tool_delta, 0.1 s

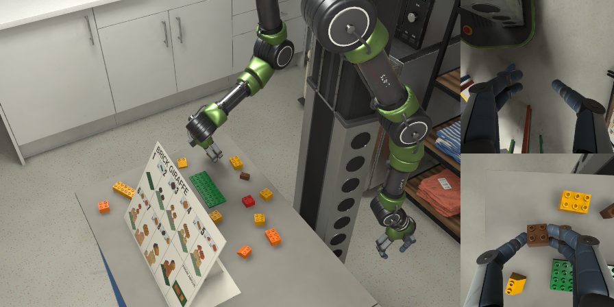R -84 1145 1241, 29 93 23, 62 0 -78, 27, tips 0 -22 145, 12 23 146, -12 22 146. L 516 1301 928, 2 100 0, 98 -2 20, 46, tips 0 32 145, 12 -31 147, -12 -31 147. Base. Camera 1985, -1 68 73, 100 2 0

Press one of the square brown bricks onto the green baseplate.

R497495513504518492485t500508498i500494499m500493498 L500500500500500500499t500500500i500500500m500500500 B500500500
